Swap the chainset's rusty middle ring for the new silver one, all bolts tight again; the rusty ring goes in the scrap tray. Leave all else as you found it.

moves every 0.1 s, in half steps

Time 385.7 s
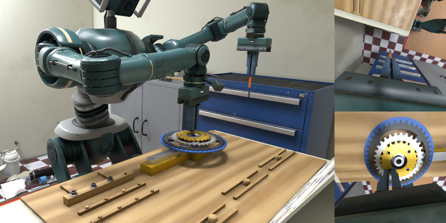C514 R520563454500600500436500423009e465518405 L578525512500600500424500565004e555484582

R500502500500624500500
R500502500500624500500
R500502500500624500500
R500502500500624500500
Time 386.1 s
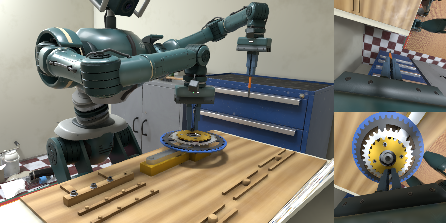C514 R520563454500600500400500501009e465519405 L578525512500600500424500565004e555484582

R500502500500616500500e500512502
R500502500500574500500
R500500500500530500500
hold
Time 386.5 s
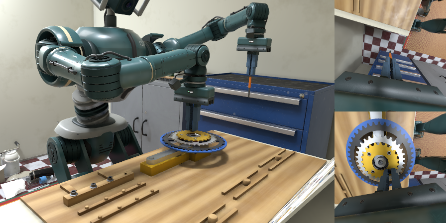C514 R520563454500600500416500554009e465520405 L578525512500600500424500565004e555483583

hold
R500500500500492500506
R500500500500480500500
R500500500500442500500
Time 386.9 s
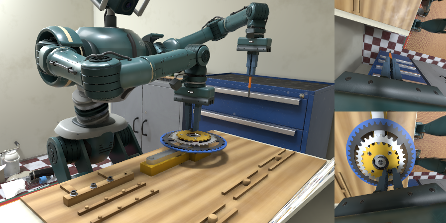C514 R520564454500600500413500549015e465520405 L578525512500600500424500565004e555483583

R500500500500404500500
R500500500500382500500
R500500500500378500500
R500500500500378500500
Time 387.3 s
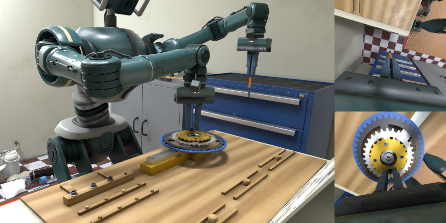C514 R520564454500600500403500474015e465519405 L578525512500600500424500565004e555483583

R500500500500376500500
R500500500500376500500
R500500500500378500500
R500500500500378500500
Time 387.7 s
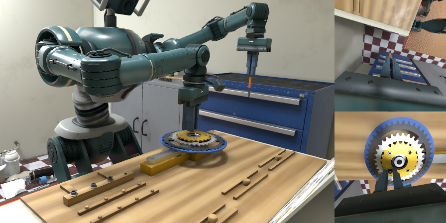C514 R520564454500600500450500414015e465518405 L578525512500600500424500565004e555483583

R500500500500378500500
R500500500500378500500
R500500500500378500500
R500500500500378500500
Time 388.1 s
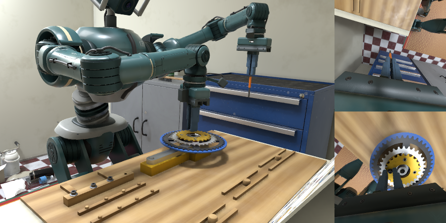C514 R520564454500600500545500411015e465517404 L578525512500600500424500565004e555483583

R500500500500378500500
R500500500500376500500
R500500500500376500500
R500500500500376500500
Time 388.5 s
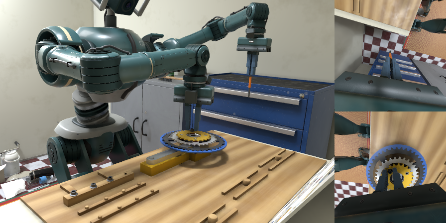C514 R520564454500600500598500479015e465517404 L578525512500600500424500565004e555483583

R500500500500378500500
R500500500500378500500
R500500500500378500500
R500500500500378500500
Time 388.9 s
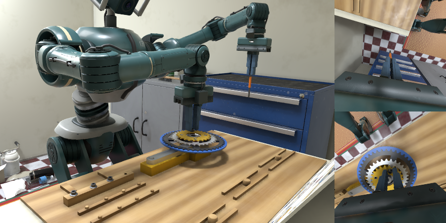C514 R520564454500600500578500562015e465516404 L578525512500600500424500565004e555483583

R500500500498378500500
R500500500498378500500
R500500500500378500500
R500500500500378502500
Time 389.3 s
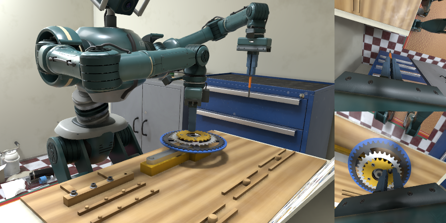C514 R520564454500600500502500600015e465516404 L578525512500600500424500565004e555483583

R500500500500386500500
R500500500500426500500
R500500500500470500500
hold
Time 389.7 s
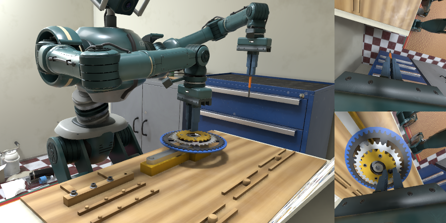C514 R520564454500600500449500586015e465516404 L578525512500600500424500565004e555483583

hold
R500500500500552500493
R500500500500600500500
R500500500500622500500
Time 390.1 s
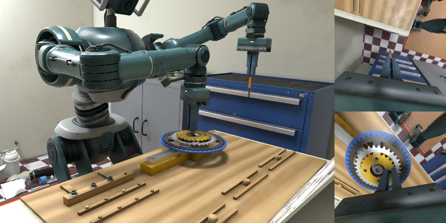C514 R520564454500600500481500598009e465516404 L578525512500600500424500565004e555483583

R500500500500624500500
R500500500500624500500
R500500500500622500497
R500500500500624500500
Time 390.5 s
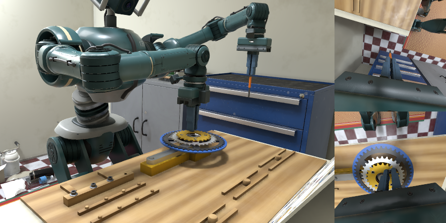C514 R520564454500600500564500576008e465516404 L578525512500600500424500565004e555483583

R500500500500624500500
R500500500500624500500
R500500500500622500500
R500500500500622500500
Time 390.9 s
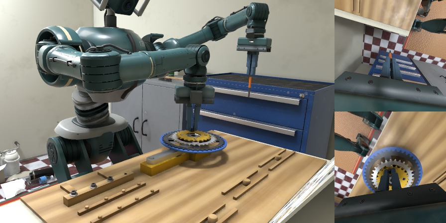C514 R520564454500600500600500498008e465516404 L578525512500600500424500565004e555483583

R500500500500624498500
R500500500500624498500
R500500500500624500500
R500502500500624500500
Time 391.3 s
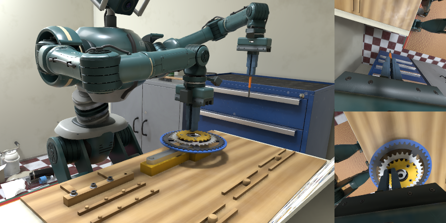C514 R520564454500600500561500421008e465517404 L578525512500600500424500565004e555483583

R500502500500624500500
R500502500500624500500
R500502500500624500500e502512502
R500502500500624500500
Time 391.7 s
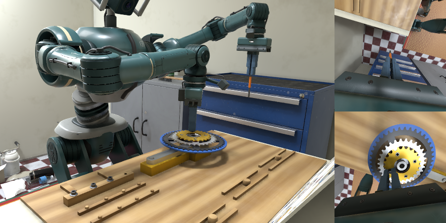C514 R520564454500600500476500403008e465518405 L578525512500600500424500565004e555484583

R500502500500624500500
R500502500500622498500
R500502500500624498500
R500502500502624500500
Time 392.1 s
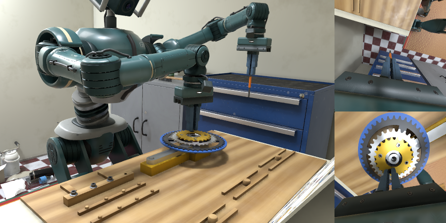C514 R520564454500600500409500458008e465519405 L578525512500600500424500565004e555484583

R500502500502624500500
R500502500500624500500
R500502500500616500500
R500502500500574500500
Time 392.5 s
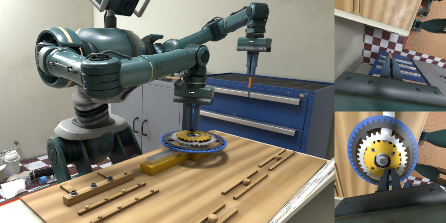C514 R520564454500600500409500542008e465520405 L578525512500600500424500565004e555484583

R500502500500530500500
hold
hold
R500502500500498500511
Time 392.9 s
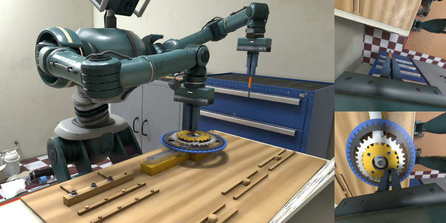C514 R520564454500600500416500554008e465520405 L578525512500600500424500565004e555484583

hold
hold
hold
R500496500
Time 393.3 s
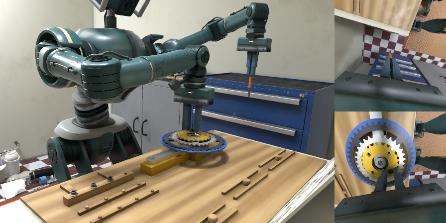C514 R520564454500600500416500554019e465520405 L578525512500600500424500565004e555484583

R500482500
R496468496500496500500e494476494
R474474468500470500500e466466472
R449488436500442500500
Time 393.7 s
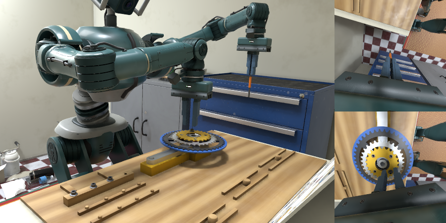C514 R517560450500600499409500541019e463516403 L578526512500600500424500565004e555483583

R433500419502428500500
R431498417500424500500
R433500419500424502500
R433498417498424502500
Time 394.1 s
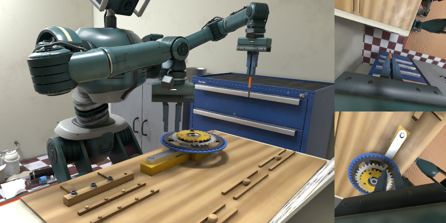C514 R503559433500600500401500488019e444516392 L578525512500600500424500565004e555484583

R433498417500424500500
R433498417500424500500
R433500417500424500500
R433500417498424502500
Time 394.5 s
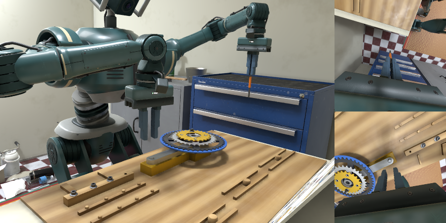C514 R489559415501600500421501438019e423517387 L578525512500600500424500565004e555484583

R433498419498424500500
R433500419500422500500
R435508419500420500500e412492509
R441520425498416500500
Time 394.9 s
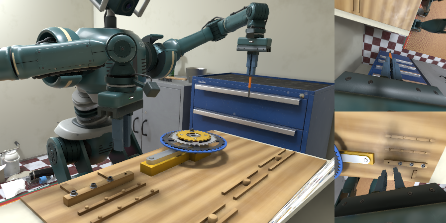C514 R475560398501600500467501406019e403517387 L578525512500600500424500565004e555484583

R460550450498416500500
R480578476498422502500
R494564492498450502500
R500530498
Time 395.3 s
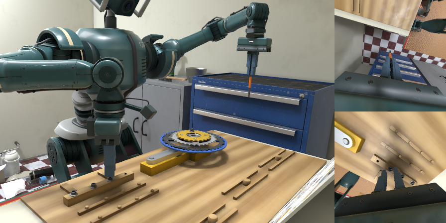C514 R471572393500600500511500401019e396520389 L578525512500600500424500565004e555484583

hold
hold
hold
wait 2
R498508500
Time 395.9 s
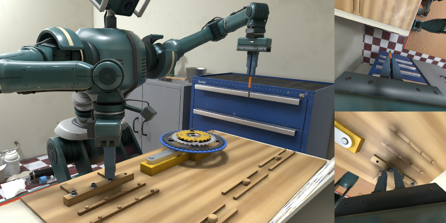C514 R471572393500600500511500401019e396520389 L578525512500600500424500565004e555484583

R498516500
hold
hold
hold
R500500500500500500481
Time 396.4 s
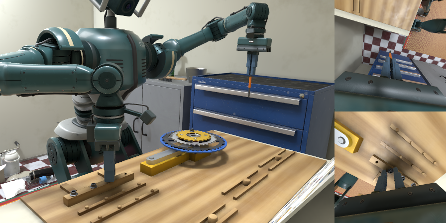C514 R471574393500600500511500401019e396520389 L578525512500600500424500565004e555484583

hold
hold
hold
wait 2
R500498500
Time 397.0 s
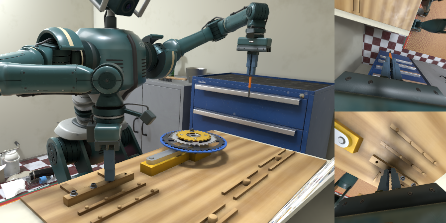C514 R471574393500600500511500401007e396520389 L578525512500600500424500565004e555484583

R500482500
R500462500500492500500
R502438500500452500500
R506424504500410500500
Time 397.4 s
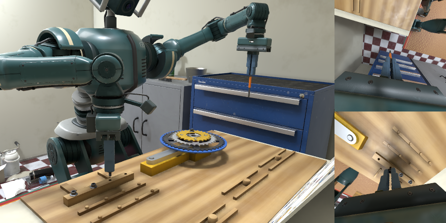C514 R471567393500600500525500403007e396519389 L578525512500600500424500565004e555484583

R522434518500388500500
R540456534500384502500e548486488
R558482549500384502500e570492489
R567496559500384500500e582496491
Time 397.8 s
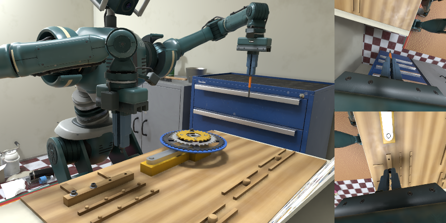C514 R478557399500600500588500452007e406516387 L578525512500600500424500565004e555483583

R571502563500384500500
R571502563500384500500
R573500563500384500500
R571502561500386500500
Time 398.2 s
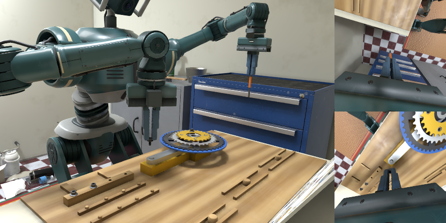C514 R493557413499600500594501533007e424516387 L578525512500600500424500565004e555484583

R573502563500384498500
R573502561500384498500
R571502561500384500500
R571500563500384500500
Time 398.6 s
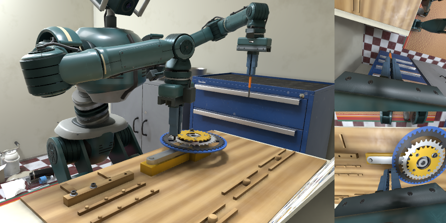C514 R508558426500600500538500593007e443517392 L578525512500600500424500565004e555484583

R571502563500384500500
R567502559500390498500
R544506536500430498500
R516508512500474498500
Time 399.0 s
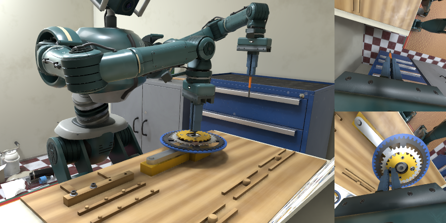C514 R521558437500600500470500596007e458516399 L578525512500600500424500565004e555484583

hold
hold
hold
hold
hold
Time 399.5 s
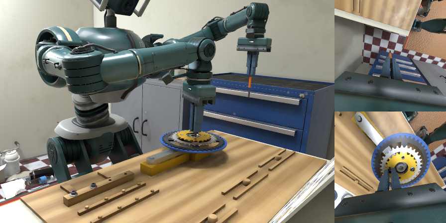C514 R522559437500600500466500594007e458517399 L578525512500600500424500565004e555484583

R498506498
R496512498
R498512498
R500508500
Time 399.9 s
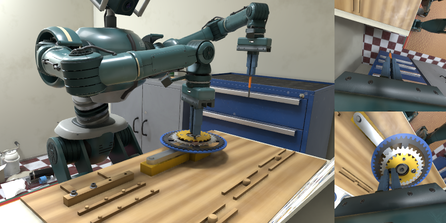C514 R521561437500600500466500594007e457518399 L578525512500600500424500565004e555484583

R502504500
R502504500
R504502500
hold
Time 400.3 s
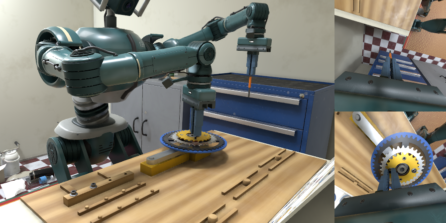C514 R522562437500600500466500594007e458518399 L578525512500600500424500565004e555484583

hold
R498498500
hold
hold
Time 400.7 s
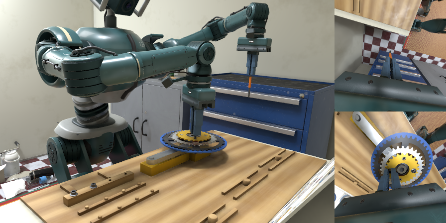C514 R521561437500600500466500594007e458518399 L578525512500600500424500565004e555484583

hold
R500502500
R500506500
R500510500
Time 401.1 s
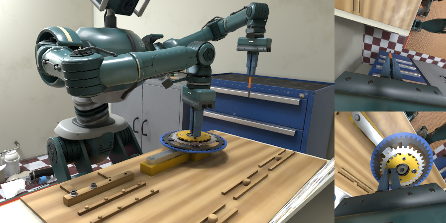C514 R521562437500600500466500594007e458518399 L578525512500600500424500565004e555484583

R500510500
R500506500
R500504500
hold
R500500500
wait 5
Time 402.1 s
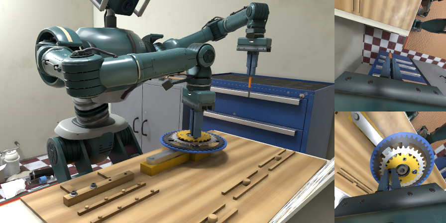C514 R521563437500600500466500594007e457519399 L578525512500600500424500565004e555484583

R500502500500548500507
R500502500500598500500
R500502500500622500500
R500502500500624500500
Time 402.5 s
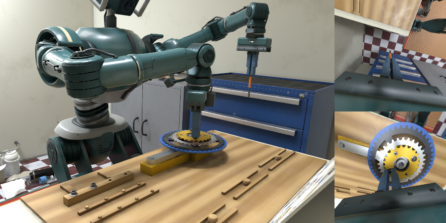C514 R521563437500600500532500595008e458519399 L578525512500600500424500565004e555484583

R500502500500624500500
R500502500500624500500
R500502500502622500500
R500502500502624500500
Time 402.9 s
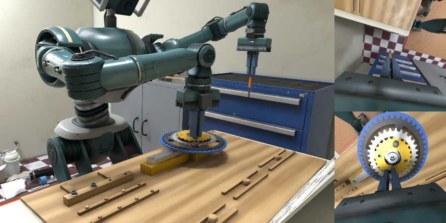C514 R521563437500600500594500534008e458520399 L578525512500600500424500565004e555484583

R500502500500624498500
R500502500500624500500
R500502500500624500500e498490498
R500502500500624500500
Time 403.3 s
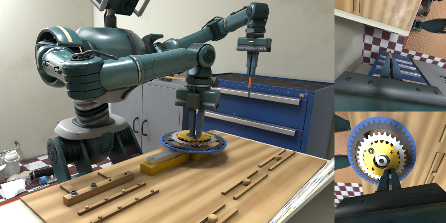C514 R521563437500600500585500448008e458520399 L578525512500600500424500565004e555483583

R500502500500624498500
R500502500500624498500
R500502502500622500500
R500502502500622500500
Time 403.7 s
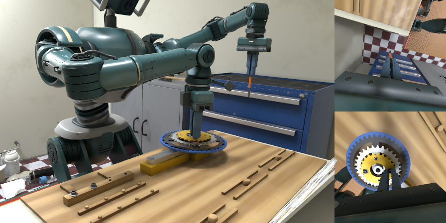C514 R521563437500600500513500401008e457520399 L578525512500600500424500565004e555483583

R500502500500624500500
R500502500500624500500
R500502500500624500500
R500502500500624500500
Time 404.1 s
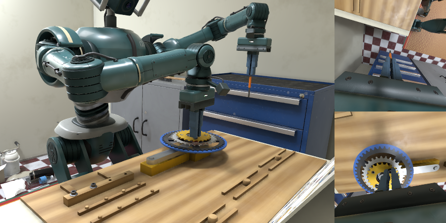C514 R521563437500600500431500428008e458521399 L578525512500600500424500565004e555483583

R500502500500624500500
R502502500500624500500e498494498
R502502500500624500500e498474496
R500502500500624500500
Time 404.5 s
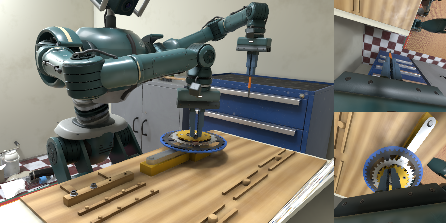C514 R521563437500600500400500508008e458519399 L578525512500600500424500565004e555484583

R500502500500624500500
R500500500500616500500
R500500500500574500500
R500500500500530500500
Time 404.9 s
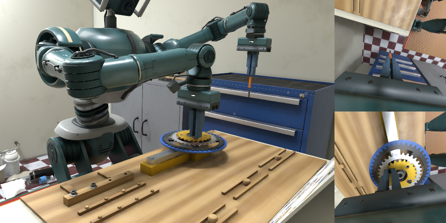C514 R521563437500600500427500568008e458519399 L578525512500600500424500565004e555484583

hold
hold
R500500500500492500510
R500500500500480500506
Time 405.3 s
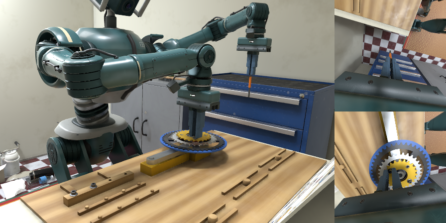C514 R521563437500600500425500566014e458519399 L578525512500600500424500565004e555484583

R500500500500442500500
R500500500500404500500
R500500498500382500500
R500500498500378500500
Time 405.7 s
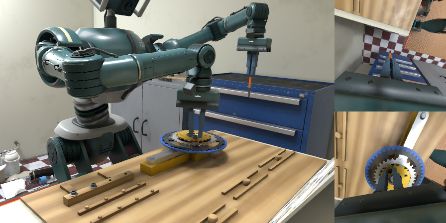C514 R521563437500600500400500503014e458519399 L578525512500600500424500565004e555484583

R500500500500376500500
R500500500500378500500
R500500500500376500500
R500500500500378500500
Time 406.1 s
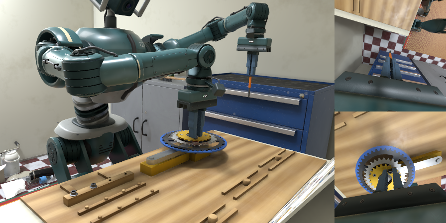C514 R521563437500600500434500425014e458518399 L578525512500600500424500565004e555484583

R500500500500378500500
R500500500500378500500
R500500500500376500500
R500500500500378500500
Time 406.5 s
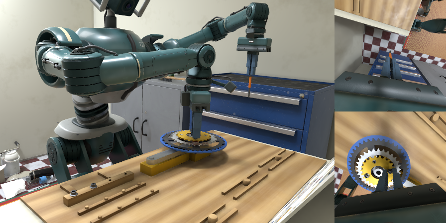C514 R521563437500600500517500401014e458517399 L578525512500600500424500565004e555484583

R500500500500376500500
R500500500500378500500
R500500500500378500500
R500500500500378500500
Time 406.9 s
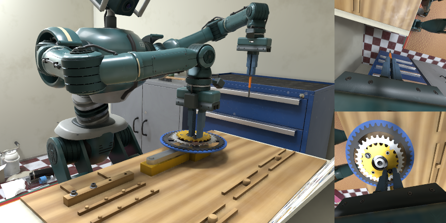C514 R521563437500600500587500450014e457517399 L578525512500600500424500565004e555484583

R500500500500376500500
R500500500500376500500
R500500500500378500500
R500500500500378500500
